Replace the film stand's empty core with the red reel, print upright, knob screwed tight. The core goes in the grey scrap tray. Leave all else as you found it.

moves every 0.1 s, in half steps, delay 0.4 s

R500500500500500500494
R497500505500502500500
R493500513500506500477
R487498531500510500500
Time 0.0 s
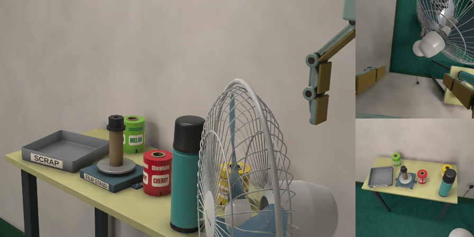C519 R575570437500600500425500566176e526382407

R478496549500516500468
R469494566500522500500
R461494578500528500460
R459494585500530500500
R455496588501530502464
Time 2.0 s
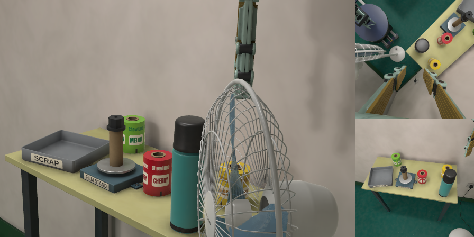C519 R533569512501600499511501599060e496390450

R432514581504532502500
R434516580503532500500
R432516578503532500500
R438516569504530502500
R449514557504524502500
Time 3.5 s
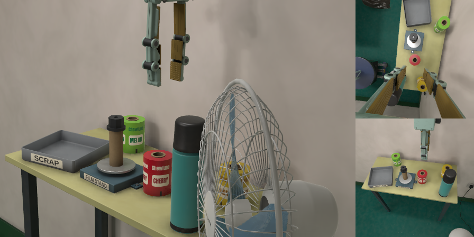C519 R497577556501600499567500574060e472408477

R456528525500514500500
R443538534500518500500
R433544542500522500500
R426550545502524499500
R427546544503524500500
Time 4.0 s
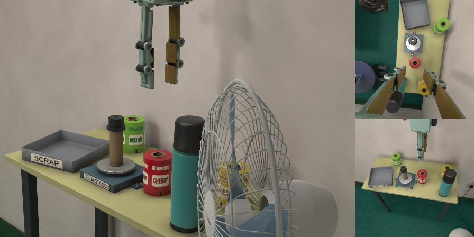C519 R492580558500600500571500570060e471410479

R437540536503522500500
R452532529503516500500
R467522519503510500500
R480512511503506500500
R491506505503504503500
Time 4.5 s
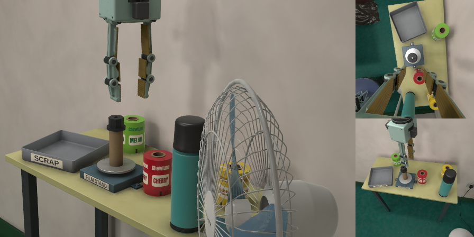C519 R474592570500600499585500553060e460421489

hold
R503500500501500502500
hold
R500502500
R498508501
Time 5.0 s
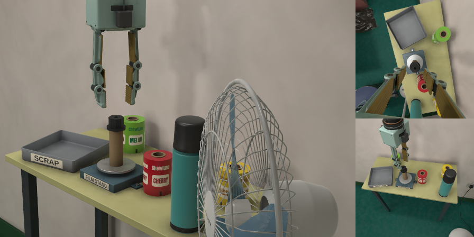C519 R467596573500600499589500546060e455426493

R498520501500502500500
R498532501
R500538503500502500493
R498536501
R500532500502502499489
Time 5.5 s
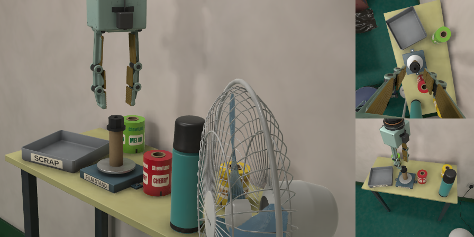C519 R467597574500600500589500546060e456427493

R500524500
R500520500500502500500
R500514500
hold
hold
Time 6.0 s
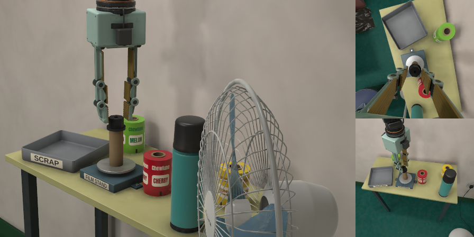C519 R467606574500600500590500544048e456433496

R500498500503500500479
R500500500
R500500500500500500500
hold
hold
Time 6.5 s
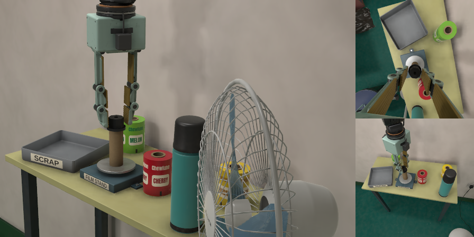C519 R467609574500600500590500544048e456435497

hold
hold
hold
hold
hold
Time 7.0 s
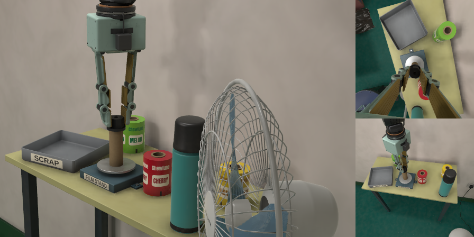C519 R467609574500600500590500544033e456435497

R500500500500484500500
R500500500500464500500
R500498500500442500500
R500498500500424500500
R499496498500418500500
R499496498500420500500
R499494498500422500500
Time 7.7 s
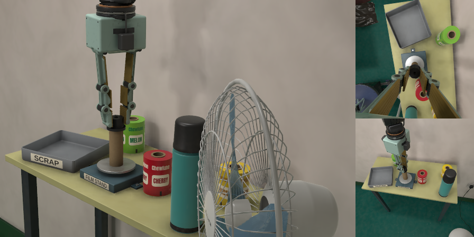C519 R467609574500600500581500559033e456435497

R500494500500420500500
R499494498500420500500
R499494498500420500500
R499494498500422500500
R499494498500422500500
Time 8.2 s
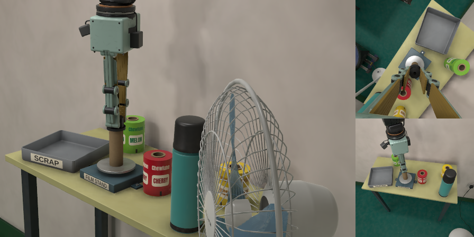C519 R467609574500600500518500598033e456435497

R499494498500420500500
R499494498500420500500
R499494498500422500500
R499494498500422500500
R499494498500422500500
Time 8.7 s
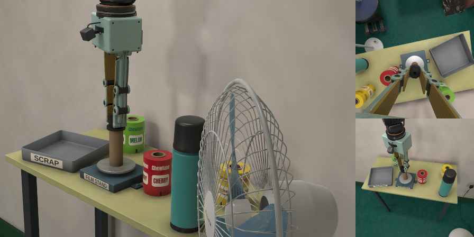C519 R467609574500600500446500584033e456435497

R499494498500420500500
R499494498500420500500
R499494498500422500500
R499494498500422500500
R499494498500420500500
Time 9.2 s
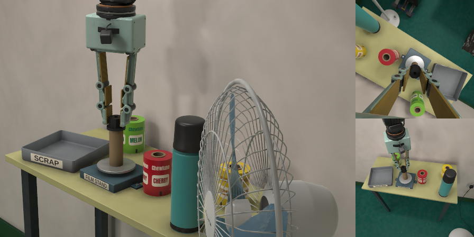C519 R467609574500600500403500524033e456435497

R499494498500420500500
R499494498500420500500
R499494498500420500500
R499494498500422500500
R499494498500422500500
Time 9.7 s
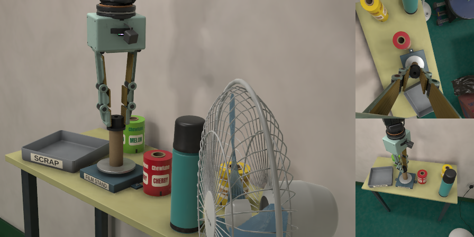C519 R467608574500600500413500451033e456435497

R499494498500420500500
R499494498500420500500
R500494500500422500500
R500494500500422500500
R500494500500420500500
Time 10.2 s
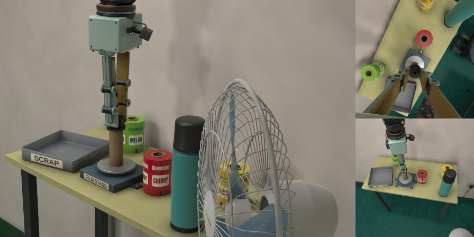C519 R467608574500600500470500405033e456435497

R499494498500420500500
R499494498500422500500
R500494500500422500500
R500494500500420500500
R500494500500426500500
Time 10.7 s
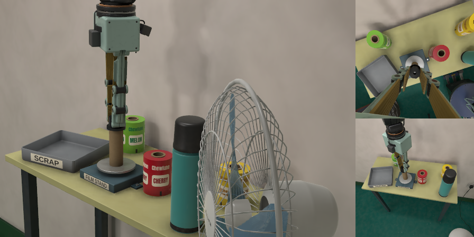C519 R467608574500600500544500410033e456435497

R500494500500454500500
hold
R500494500500498500500
hold
hold
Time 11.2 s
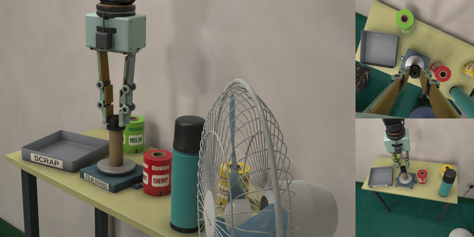C519 R467608574500600500592500460033e456435497

R500500500
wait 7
R500500500500500500513
hold
hold
hold
hold
R500500500500510500500
R500500500500526500500
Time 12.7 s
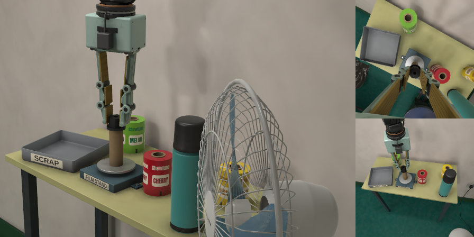C519 R467608574500600500593500462041e456435497

R500500500500548500500
R499500498500566500500
R500500500500578500500
R500500500500580500500
R500500500500580500500
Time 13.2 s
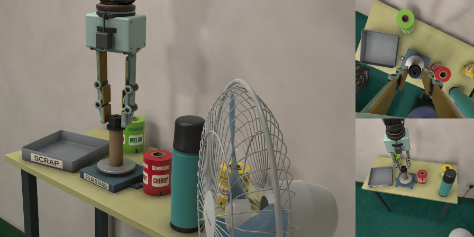C519 R467608574500600500589500454046e456435497

R500500500500580500500
R500500500500580500500
R500500500500580500500
R500500500500580500500
R500500500500580500500
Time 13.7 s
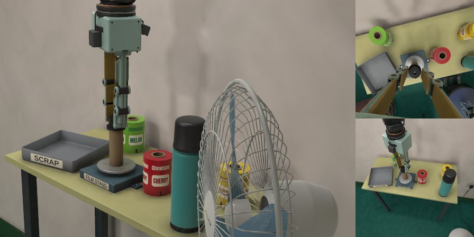C519 R467608574500600500538500408046e456435497

R500500500500580500500
R500500500500578500500
R500500500500580500500
R500500500500580500500
R500500500500580500500
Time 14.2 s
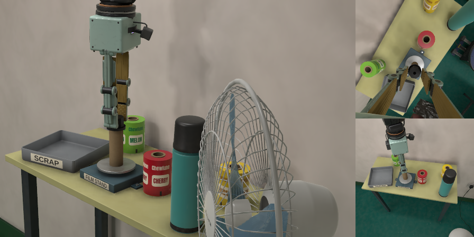C519 R467608574500600500463500407046e456435497

R500500500500580500500
R500500500500580500500
R500500500500578500500
R500500500500580500500
R500500500500580500500
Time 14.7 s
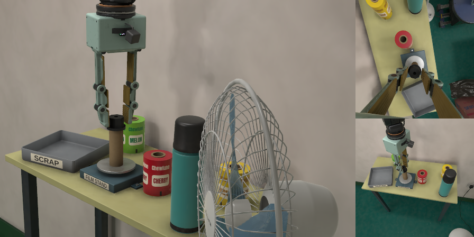C519 R467608574500600500409500458046e456435497

R500500500500580500500
R500500500498580501500
R500500500498580501500
R500500500500580500500
R500500500500580500500
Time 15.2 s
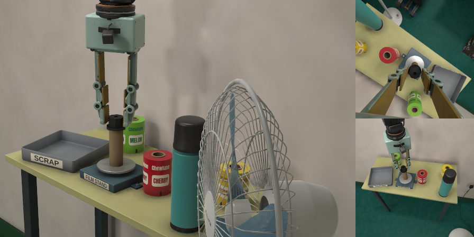C519 R467608574500600500408500539046e456435497

R500500500500578500500
R500500500500578500500
R500500500500580500500
R500500500500580500500
R500500500500580500500
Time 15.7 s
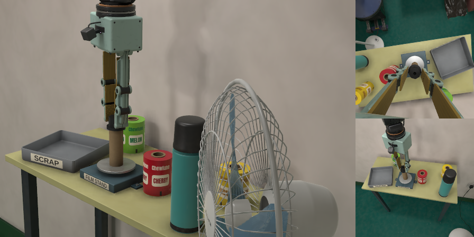C519 R467608574500600500454500589046e456435497

R500500500500580500500
R500500500500580500500
R500500500500580500500
R500500500500580500500
R500500500500580500500
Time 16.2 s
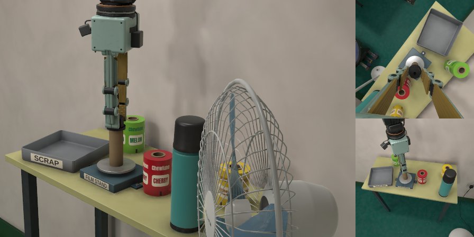C519 R467608574500600500528500596046e456435497

R500500500500560500500
R500500500500528500500
R500500500
hold
R500500500500500500484
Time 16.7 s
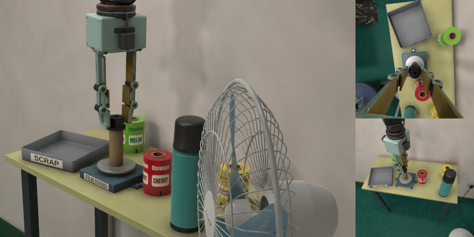C519 R467608574500600500587500550046e456435497

hold
R500500500
hold
hold
hold
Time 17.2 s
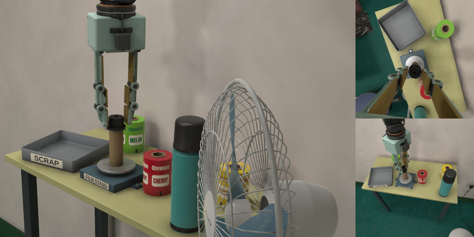C519 R467608574500600500592500539046e456435497

R499500498500490500500
R499498498500476500500
R500498500500456500500
R500496500500434500500
R500496500500422500500
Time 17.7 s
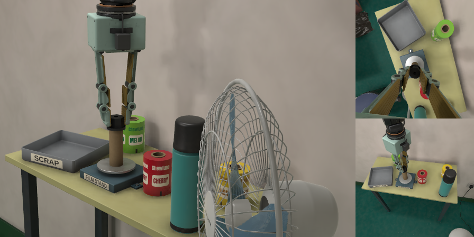C519 R467608574500600500592500539033e456435497

R499494498500420500500
R499494498500420500500
R499494498500420500500
R500494500500420500500
R500494500500420500500
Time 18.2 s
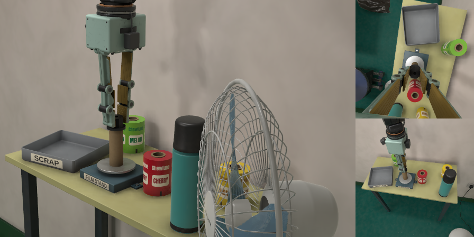C519 R467608574500600500558500581033e456435497

R499494498500420500500
R499494498500420500500
R499494498500420500500
R500494500500420500500
R500494500500420500500
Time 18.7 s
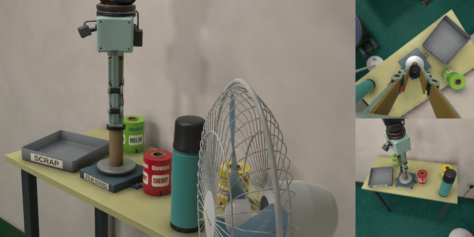C519 R467608574500600500486500599033e456435497

R499494498500422500500
R499494498500420500500
R499494498500420500500
R500494500500420500500
R500494500500420500500
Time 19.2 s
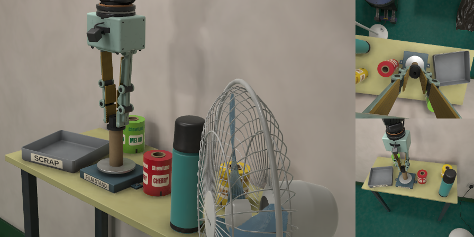C519 R467608574500600500421500562033e456435497

R500494500500420500500
R499494498500420500500
R499494498500420500500
R499494498500420500500
R500494500500420500500
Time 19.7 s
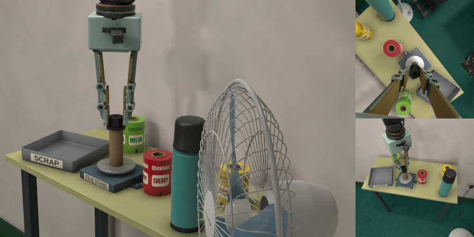C519 R467608574500600500400500491033e456435497

R500494500500420500500
R500494500500420500500
R499494498500420500500
R499494498500420500500
R500494500500420500500
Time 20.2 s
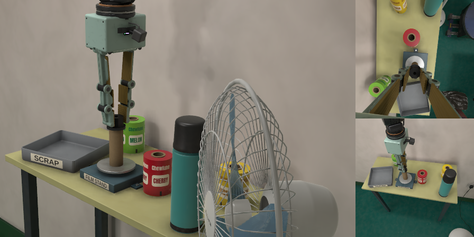C519 R467608574500600500434500424033e456435497

R500494500500420500500
R500494500500420500500
R499494498500420500500
R499494498500420500500
R500494500500420500500
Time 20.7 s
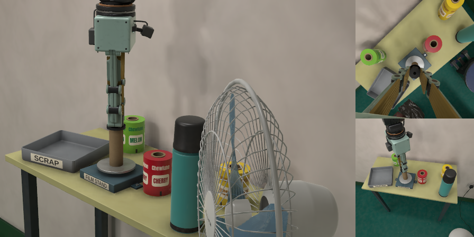C519 R467608574500600500505500400033e456435497

R500494500500420500500
R500494500500420500500
R499494498500436500500
R499494498500468500500
hold
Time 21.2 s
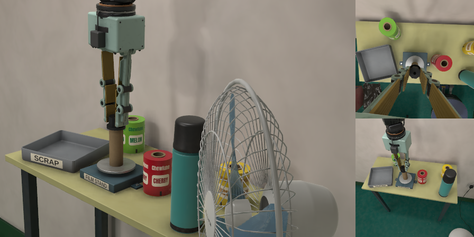C519 R467608574500600500573500431033e456434497

hold
R500500500500500500500
hold
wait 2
R500500500500500500513
hold
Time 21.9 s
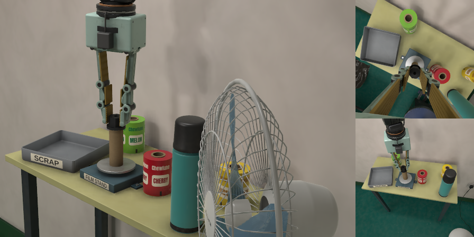C519 R467608574500600500593500463033e456435497

hold
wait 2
R499500498500512500500
R499500498500530500500
R500500500500550500500
R500500500500568500500
